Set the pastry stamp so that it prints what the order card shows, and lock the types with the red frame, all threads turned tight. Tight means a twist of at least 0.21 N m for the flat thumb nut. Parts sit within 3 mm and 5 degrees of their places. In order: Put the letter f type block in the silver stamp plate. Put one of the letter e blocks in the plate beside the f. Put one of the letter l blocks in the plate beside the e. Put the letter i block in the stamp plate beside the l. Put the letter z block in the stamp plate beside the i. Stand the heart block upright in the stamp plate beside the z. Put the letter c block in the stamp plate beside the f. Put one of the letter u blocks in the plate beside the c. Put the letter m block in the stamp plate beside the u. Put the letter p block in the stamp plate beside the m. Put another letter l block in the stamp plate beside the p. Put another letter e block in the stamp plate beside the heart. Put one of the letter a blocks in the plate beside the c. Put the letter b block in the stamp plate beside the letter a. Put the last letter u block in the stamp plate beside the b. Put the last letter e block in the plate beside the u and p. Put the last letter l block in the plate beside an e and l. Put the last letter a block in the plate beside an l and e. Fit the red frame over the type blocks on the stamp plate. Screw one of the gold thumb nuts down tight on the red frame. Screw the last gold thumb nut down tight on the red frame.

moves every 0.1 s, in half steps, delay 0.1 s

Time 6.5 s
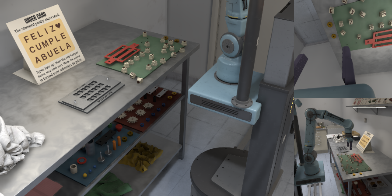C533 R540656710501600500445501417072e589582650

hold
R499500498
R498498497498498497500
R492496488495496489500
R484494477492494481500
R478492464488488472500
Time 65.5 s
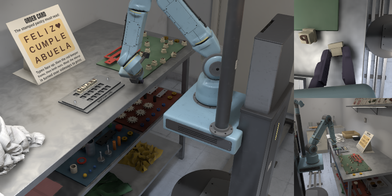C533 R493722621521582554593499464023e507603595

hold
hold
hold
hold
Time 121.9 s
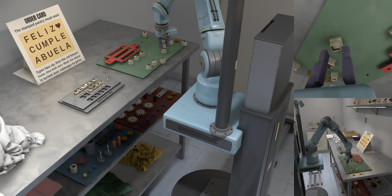C533 R520716694500600500405500468027e554603653

R503524501500500500496
R504514499
R504508502
R503504501
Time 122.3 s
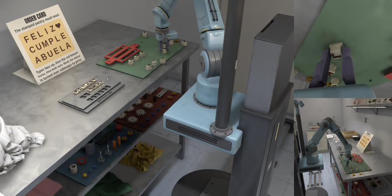C533 R521720694500600500405500468023e554605655

hold
hold
R500500500500500500487
hold
hold
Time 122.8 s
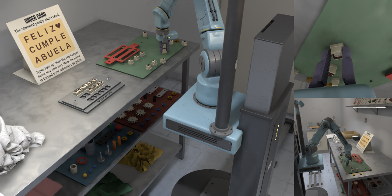C533 R521720694500600500405500468020e554605655

hold
hold
hold
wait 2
R500488500
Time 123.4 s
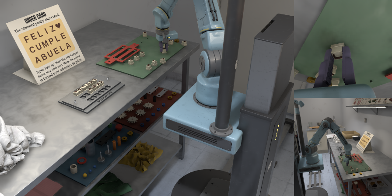C533 R521720694500600500405500468017e554605655

R500476500
R499462498
R494456495500502500500
R483460482500506500500
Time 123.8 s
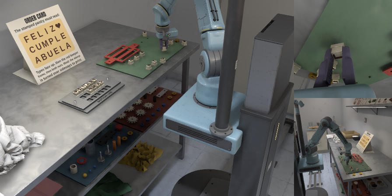C533 R521714694500600500405500468017e555601651

R469472466500510500500
R451486444500514500500
R437496427500518500500
R428500416500520500500
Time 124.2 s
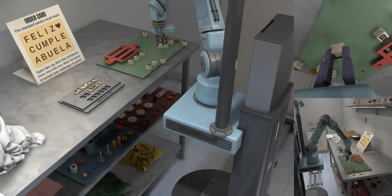C533 R512708684500600500403500476017e549598643

R424500414500522500500e456492465
R423500410498524501500
R423500410498524501500
R423500412500522500500
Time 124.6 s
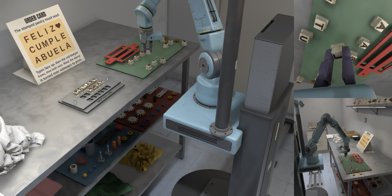C533 R496709665500600500400500493017e539596635

R422500411500522500500
R422500411500524500500
R423500410500524500500
R424500411500522500500
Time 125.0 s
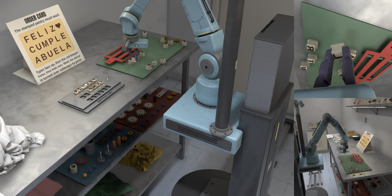C533 R476709643500600501401500514017e527597625

R424500414498522501500e452512465
R423500412498522501500e452516465
R424500411500522500500e450518459
R423500410500524500500
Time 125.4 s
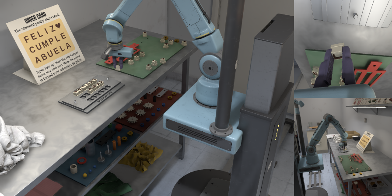C533 R461709627500600501404500528017e516600616

R424500411500524500500
R423500412500522500500
R426500413500522500500
R435500423498520501500
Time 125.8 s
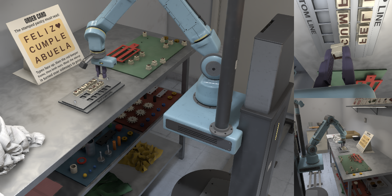C533 R444708607500600501411500545017e505606604

R445502438501516502500
R462504458501510502500
R480510475500504500500
R492518491498502501500
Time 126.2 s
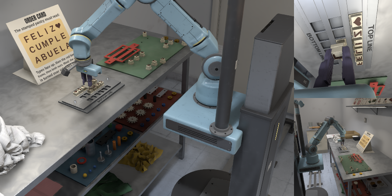C533 R434709595500600501416499554017e499610598

R497526499
R501524502
R500518500e493508507
R500510500
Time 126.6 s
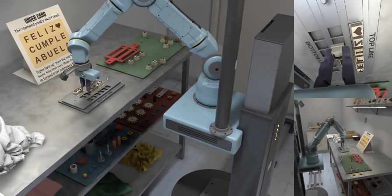C533 R433714595500600501416499555017e497612599

hold
R502500499
hold
hold
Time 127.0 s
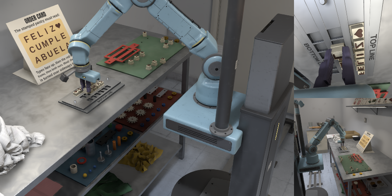C533 R433715595500600501416499555017e496613599

R500504500
R500508500
R500510500
R500508500
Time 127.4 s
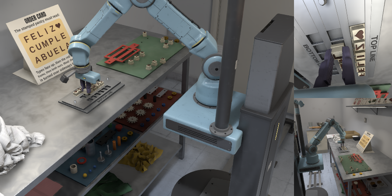C533 R433716595500600501416499555017e496613599

R500508500
R500510500
R500510500
R500508500
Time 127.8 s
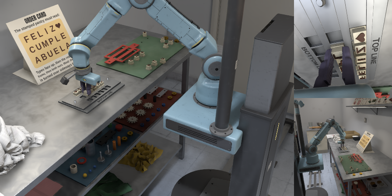C533 R433719595500600501416499555017e495614599

R500506500
hold
hold
hold
R500500500500502500510
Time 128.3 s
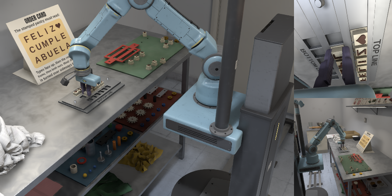C533 R433719595500600501416499555017e495615599

R500500500500502500506
hold
hold
hold
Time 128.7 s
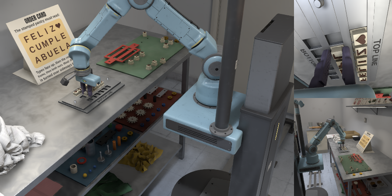C533 R433719595500600501417499555023e495615599

hold
R498488501
R497476502
R498466504500498500500
R503464508500496500500
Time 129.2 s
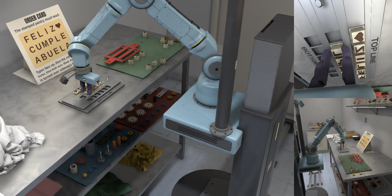C533 R433715595500600501416499555023e496613599

R510470522500490500500
R519482542500482500504
R532492571500470500500
R541496591500460500500
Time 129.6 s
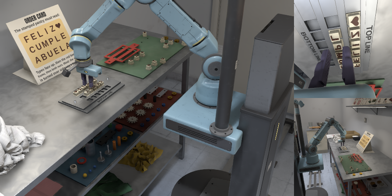C533 R436710602500600500411499546026e501609605

R546498606500454500500e534488574
R546500609499452498500e536492577
R548502615502450499500e538494576
R548500615500450500500e539496570
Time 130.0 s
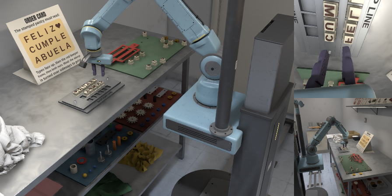C533 R446710625500600500401500512027e509606621

R547500611500452500500e539500568
R547500611500452500500
R548500612500452500500
R548500615500452500500
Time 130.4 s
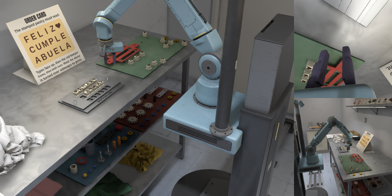C533 R457710650500600500403500475027e518607636

R547500614502450499500
R547502611500452500500
R548500612500452500500
R548500612500452500500e546526563
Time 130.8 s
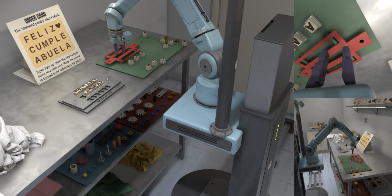C533 R468710675500600500419500442027e528610650

R545500612500450500500e546530563
R549502614500450500500e544534560
R547500611500452500500e540536555
R547500614501450502500
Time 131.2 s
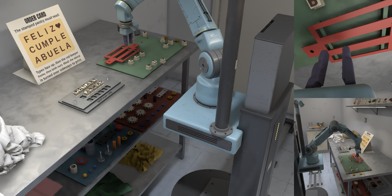C533 R478710699501600500446500416027e537618663

R547502614501450502500
R546502609500452500500
R547500611500452500500
R546500609501452502500
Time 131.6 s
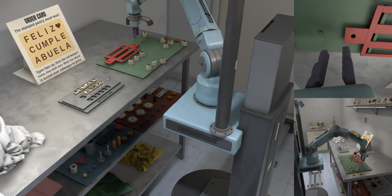C533 R489710724501600499480499402027e543629674

R541502598501456502500
R534504581500464500500
R523506555500476500500
R513508530502486499500
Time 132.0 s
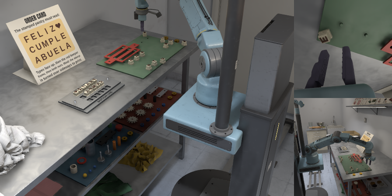C533 R498710744500600499509499400027e544641681

R505508511
R499504503500498500500
R498502501
hold
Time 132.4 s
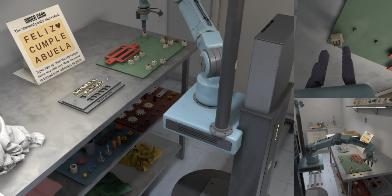C533 R499712746501600499514499401027e544643682

hold
hold
R503506498
R506512498502500499500
R506520498
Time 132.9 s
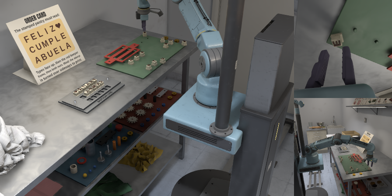C533 R499713746501600499514499401027e544642682

R504526499
R503526501
R499522503500500500496
R498514504
